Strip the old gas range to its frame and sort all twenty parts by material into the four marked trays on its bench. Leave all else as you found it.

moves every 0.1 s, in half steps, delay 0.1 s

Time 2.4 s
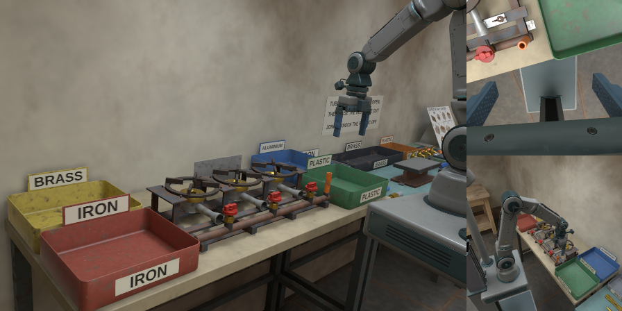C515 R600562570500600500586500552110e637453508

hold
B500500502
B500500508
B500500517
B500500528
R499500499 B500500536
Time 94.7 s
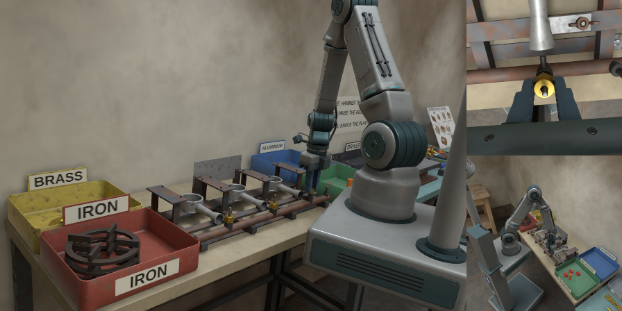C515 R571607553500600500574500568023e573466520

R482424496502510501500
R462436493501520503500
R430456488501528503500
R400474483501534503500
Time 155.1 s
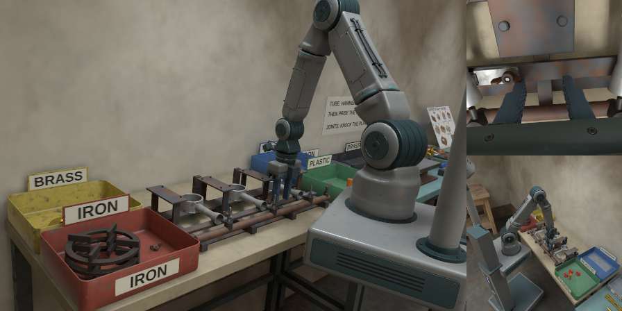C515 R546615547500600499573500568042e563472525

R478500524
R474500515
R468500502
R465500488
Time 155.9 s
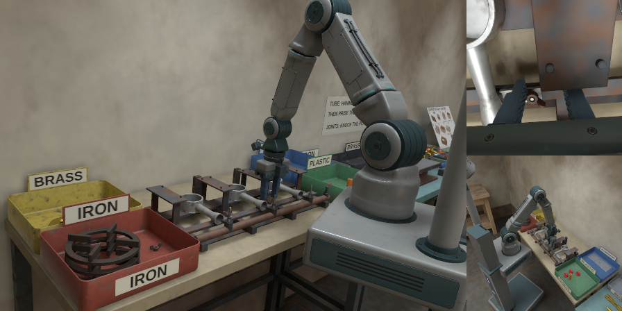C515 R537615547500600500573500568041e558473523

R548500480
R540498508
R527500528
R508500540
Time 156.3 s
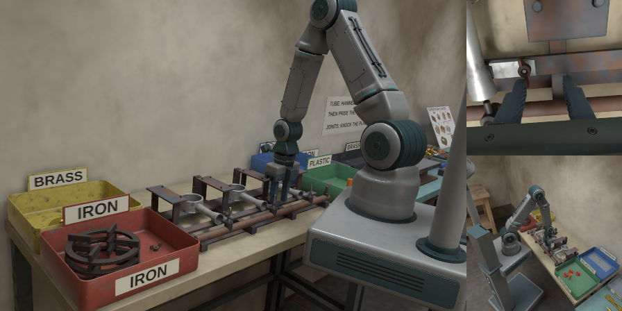C515 R545615543499600500573500568042e561471522

R480500551
R460500541501502498500
R452500520
R461500490
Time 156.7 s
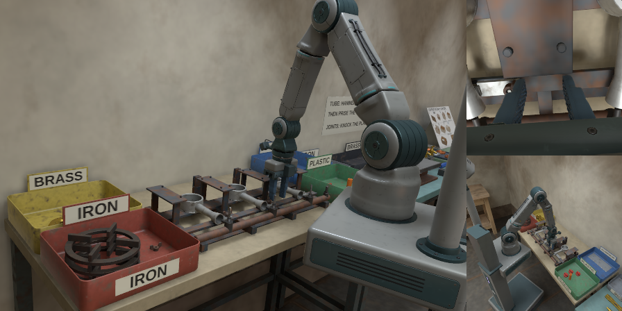C515 R543615551500600500574500568041e562473525

R473498472
R495500459
R521500450
R541500460
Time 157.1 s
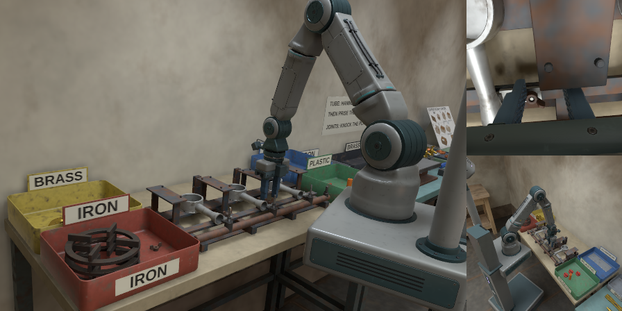C515 R537615547501600501574499567041e557473522

R548500480
R540500508
R525500527
R505500541
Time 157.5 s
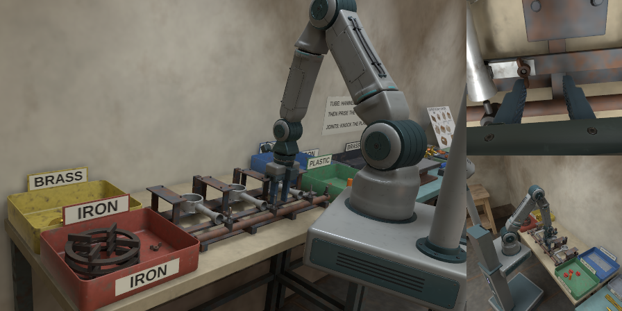C515 R545615543500600501574500567042e561471522

R480498551
R460500541
R453500523
R460500492
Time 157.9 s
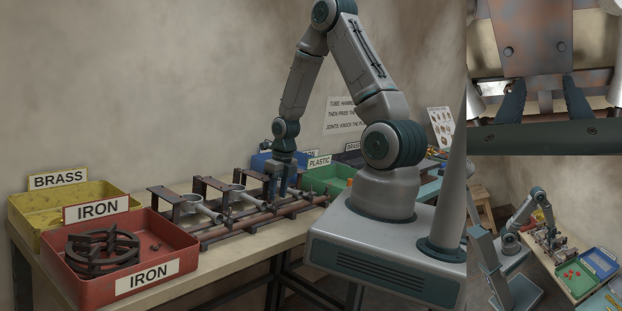C515 R543614551500600500574500568041e561473525

R473498472
R495500459
R521500450
R541500460
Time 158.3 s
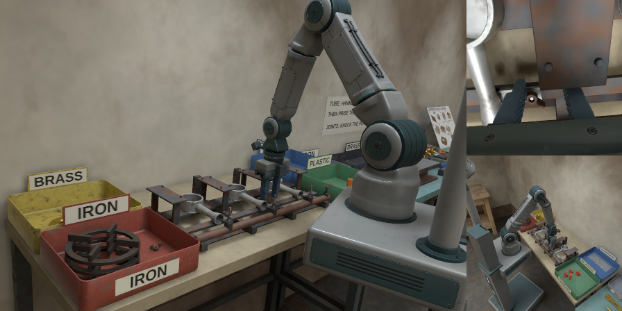C515 R537614547501600501574499567041e557473522

R549500478
R538500507
R525500527
R505500541
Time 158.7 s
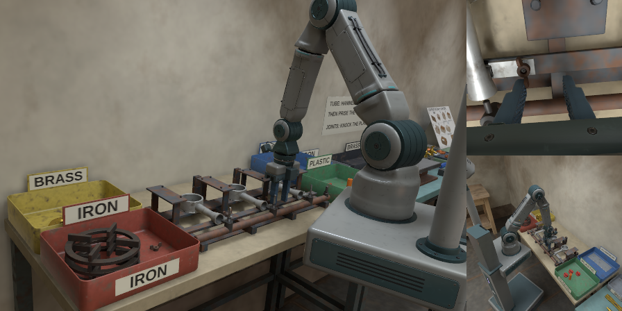C515 R545614543500600501574499567042e561471522

R480500551
R459500543
R453500523
R462500493
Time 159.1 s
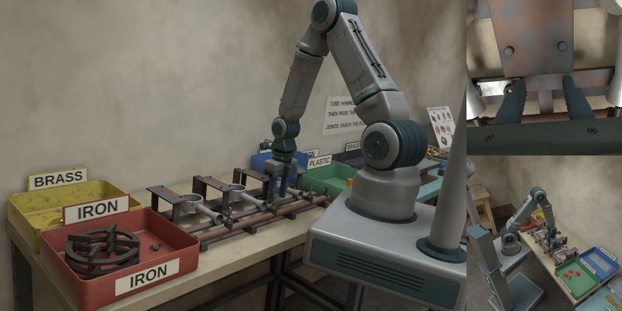C515 R543614551500600500574500567041e561473525

R473498472
R495498459
R521500450
R540500459
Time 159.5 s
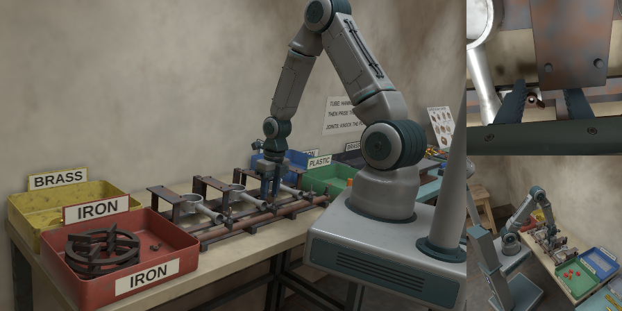C515 R537614547501600501574499567041e557473522

R545500476
R525500494
R495500497
R473500495
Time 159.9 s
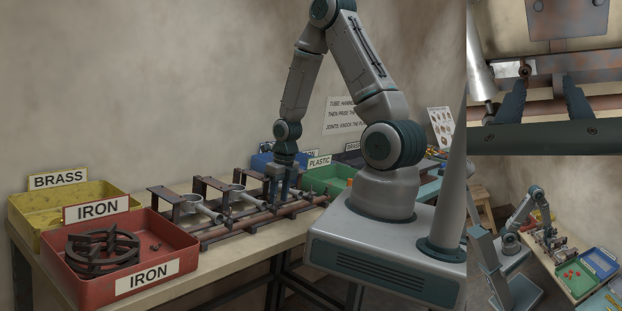C515 R544614542500600501574500567042e560471521

R460500501
R464500506
R480500506
hold
